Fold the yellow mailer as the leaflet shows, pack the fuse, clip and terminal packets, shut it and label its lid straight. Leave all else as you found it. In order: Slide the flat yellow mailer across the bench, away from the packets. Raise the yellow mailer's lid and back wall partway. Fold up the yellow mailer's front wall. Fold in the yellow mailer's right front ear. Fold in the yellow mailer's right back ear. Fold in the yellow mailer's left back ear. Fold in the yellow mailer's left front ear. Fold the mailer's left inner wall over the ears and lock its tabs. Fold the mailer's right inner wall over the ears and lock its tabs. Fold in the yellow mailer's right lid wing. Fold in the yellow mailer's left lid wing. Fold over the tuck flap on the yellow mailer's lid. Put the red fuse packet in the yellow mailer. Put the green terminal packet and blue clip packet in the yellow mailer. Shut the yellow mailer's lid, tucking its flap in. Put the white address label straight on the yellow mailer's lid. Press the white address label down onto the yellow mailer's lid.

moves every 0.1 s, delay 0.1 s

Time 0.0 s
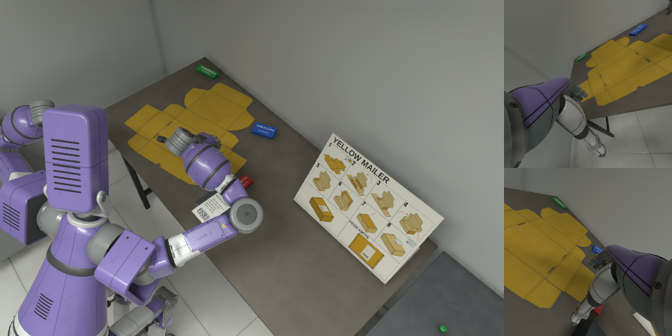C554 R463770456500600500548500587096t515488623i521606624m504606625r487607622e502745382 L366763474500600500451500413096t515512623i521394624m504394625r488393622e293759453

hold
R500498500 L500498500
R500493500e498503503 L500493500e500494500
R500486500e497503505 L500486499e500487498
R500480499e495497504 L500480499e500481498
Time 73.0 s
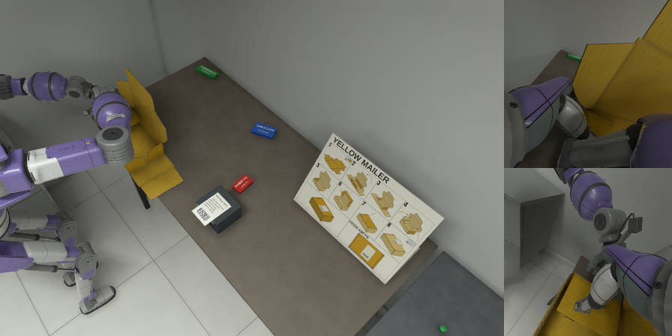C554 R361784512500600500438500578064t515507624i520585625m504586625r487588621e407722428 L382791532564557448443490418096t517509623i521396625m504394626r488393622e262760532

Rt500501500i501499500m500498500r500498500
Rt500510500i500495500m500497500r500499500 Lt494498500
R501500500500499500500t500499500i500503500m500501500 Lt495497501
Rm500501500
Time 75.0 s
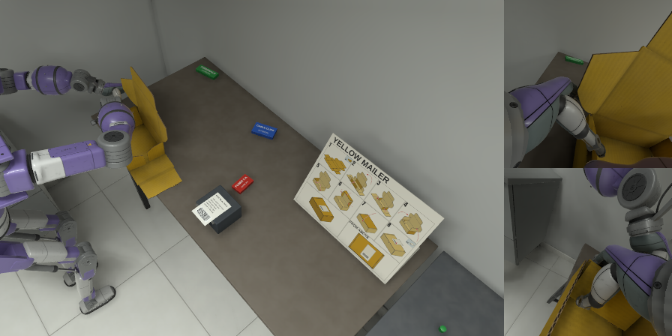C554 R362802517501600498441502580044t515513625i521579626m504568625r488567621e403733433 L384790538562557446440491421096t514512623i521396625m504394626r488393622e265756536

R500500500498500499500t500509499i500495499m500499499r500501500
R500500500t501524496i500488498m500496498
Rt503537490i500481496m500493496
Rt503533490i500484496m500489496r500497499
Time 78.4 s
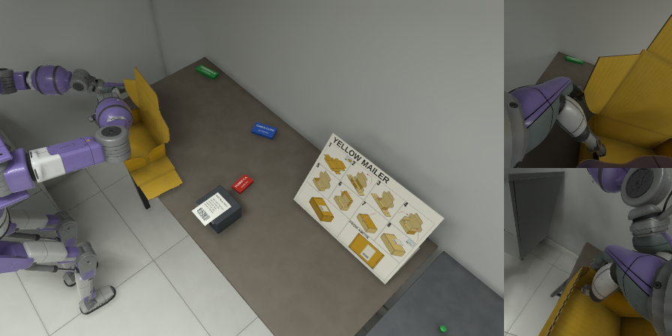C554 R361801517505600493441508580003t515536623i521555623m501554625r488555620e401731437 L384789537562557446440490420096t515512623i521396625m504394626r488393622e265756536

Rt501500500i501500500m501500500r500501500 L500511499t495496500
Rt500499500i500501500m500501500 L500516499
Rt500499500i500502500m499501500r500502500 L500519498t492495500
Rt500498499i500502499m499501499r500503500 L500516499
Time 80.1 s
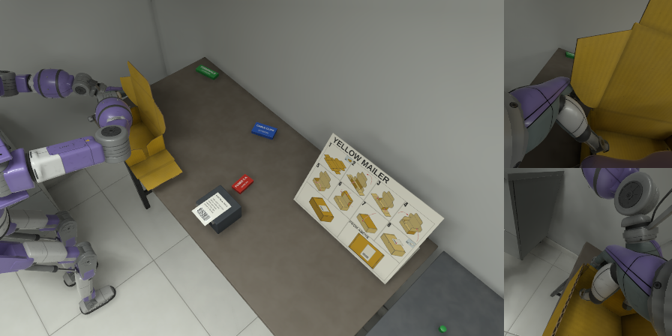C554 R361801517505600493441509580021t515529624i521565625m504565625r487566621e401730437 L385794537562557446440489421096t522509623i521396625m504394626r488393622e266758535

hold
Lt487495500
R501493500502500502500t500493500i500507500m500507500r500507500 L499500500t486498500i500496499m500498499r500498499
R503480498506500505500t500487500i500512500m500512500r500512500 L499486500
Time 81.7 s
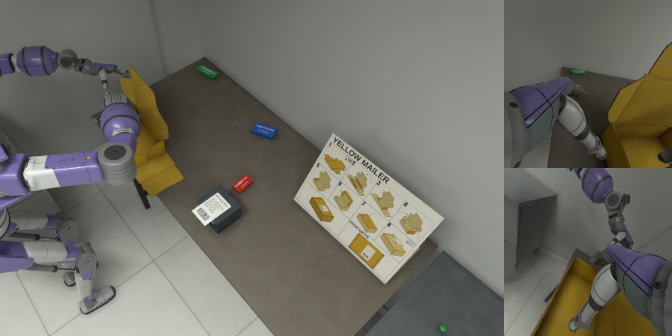C554 R376777500497600505444494583096t515480618i521614619m504614621r487615617e413721409 L369779553553566447429500429096t515514622i521393623m504392625r487391621e254742541

R520496476502501501500e502498469 L483496491510516506500
R520496477502502501500 L484497491510515506500
R519498476 L484497490510516506500
R518501475501501502500 L483497490509516506500
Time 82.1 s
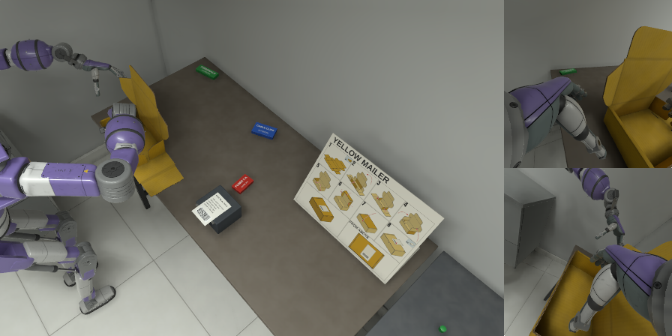C554 R384776491495600508446491583096t515480618i521614619m504614621r488615617e414721395 L362778551538576447416503445096t515514622i521393623m504392625r487391621e251738541

R518503474501501502500 L482496491510516506500
R517505474502500501500 L483496490510516506500
R516507474502500501500 L485497490510516505500
R516507474 L489498488509516504500
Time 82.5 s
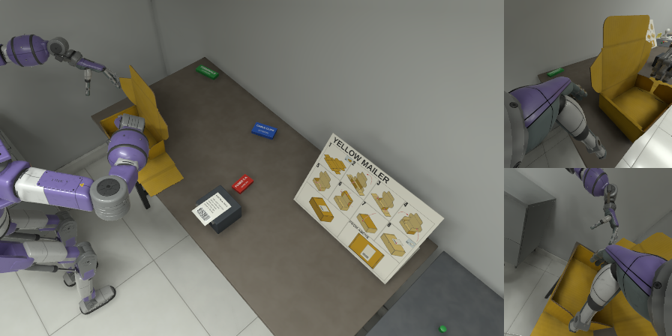C554 R392776479493599511447487584096t515480618i521614619m504614621r488615617e412723382 L353776546517587454405502469096t515514622i521393623m504392625r487391621e250735542

R516507474501501501500e493500474 L494500486509516503500
R516506474501501501500e493498476 L499501484509517502500
R517507473501500501500e492499477 L502501482509517501500e511500503
R517506473501500501500 L503502481509517501500e512500503
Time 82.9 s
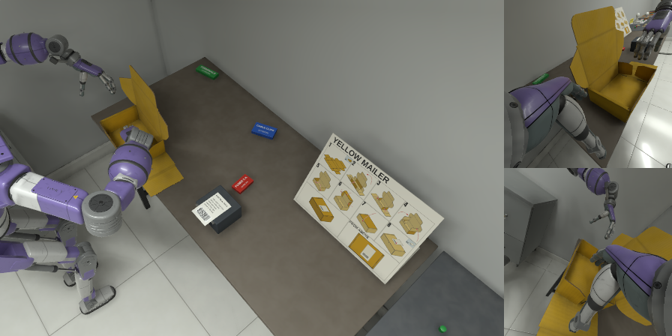C554 R399779468492599514448484584096t515480618i521614619m504614621r488615617e409723371 L349776541503593464400501493096t515514622i521393623m504392625r487391621e251735542

R516506474502500501500 L504501482509517501500
R516507474502500501500 L503502482509517501500
R516507474501500501500 L503501482509517501500
R515507474501501502500 L503502482508517501500
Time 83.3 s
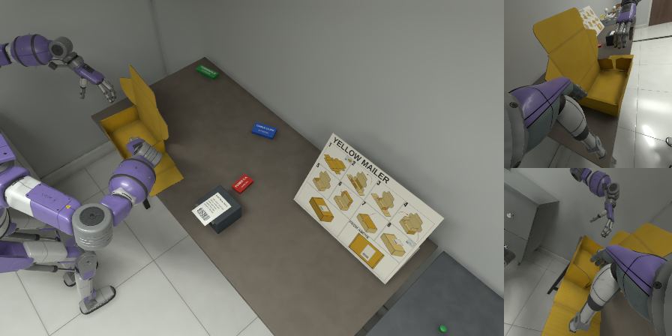C554 R406782457491598516448481583096t515480618i521614619m504614621r488615617e405723362 L350777534494597477402499518096t515514622i521393623m504392625r487391621e256736543

R514508474502501502500 L505502481508517500500
R512510474503500502500 L508503480508517500500
R510512473503499502500 L516503478507518499500
R509513473503499502500 L526504475505518498500
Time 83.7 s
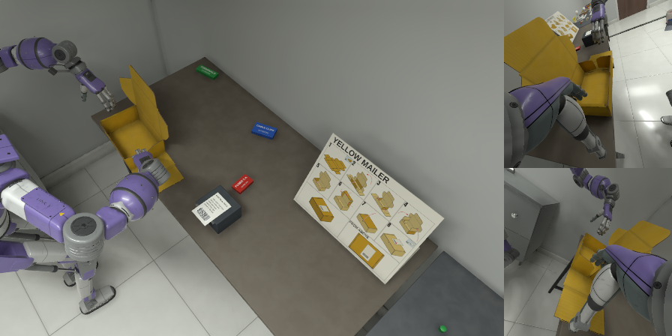C554 R411785446488597520449477583096t515480618i521614619m504614621r488615617e402723355 L352778526490599492409494542096t515514622i521393623m504392625r487391621e263738544

R508515473504500502500 L533505472503519498500
R507515472504500503500 L535505472503519498500e546508496
R507515473504499503500 L534505472503518497500e544505494
R506514475504499502500 L531504475503517497500
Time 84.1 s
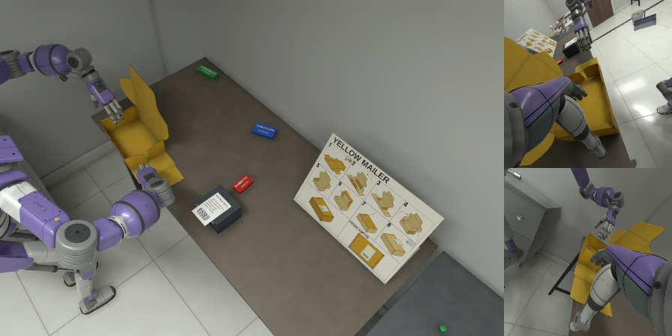C554 R415791435485596525450471581096t515480618i521614619m504614621r488615617e398723350 L365780515492600500424493565096t515514622i521393623m504392625r487391621e280742543

R505511480503500502500 L525503480502514498500
R503506488 L515502489501508499500
R501502496 L505501496501503499500
hold
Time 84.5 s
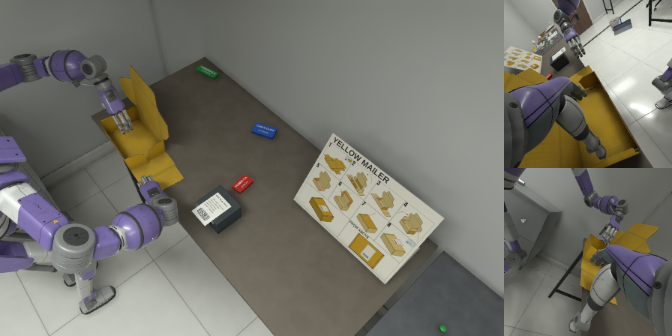C554 R417795426482594529450465580096t515480618i521614619m504614621r488615617e397724348 L375781507495600505438493578096t515514622i521393623m504392625r487391621e294743540

hold
hold
hold
R501503499501499500500 L504506498t500494502i500506502m500506501r500506501
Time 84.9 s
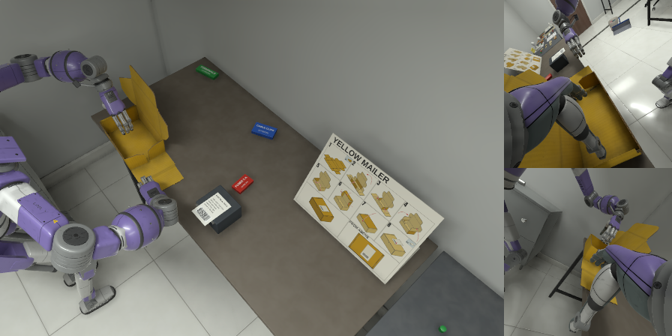C554 R417796426482594529450466580096t515480618i521614619m504614621r488615617e397724348 L375782507496600506439493579096t515514622i521393623m504392625r487391621e294743540

R501506497 L508512496500501500500t500488502i500511502m500512501r500512501
R502507497 L509515494500502500500t500488502i500511502m500512501
R502506497501500501500 L509513494500502500500i500509500m500512500r500512500
R501506497 L508514495t500491500i500510500m500511500r500512500
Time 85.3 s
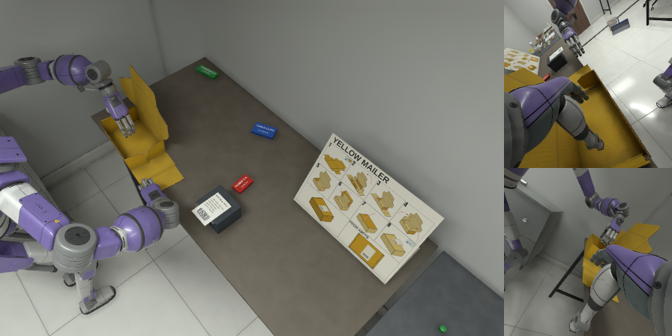C554 R417798425481594530450465579096t515480618i521614619m504614621r488615617e397725349 L378786505496600506440493580084t515503625i521404626m504403626r488402622e296745538

R501507497501499501500 L507514495500501500500t500489500i500511500m500512500r500512500
R501507497 L504514497t500490500i500511500m500512500r500512500
R502507497 L501513499t500490500i500509500m500505500r500505500
R502506497501500501500 L500514500t500497500i500504500m500505500r500505500
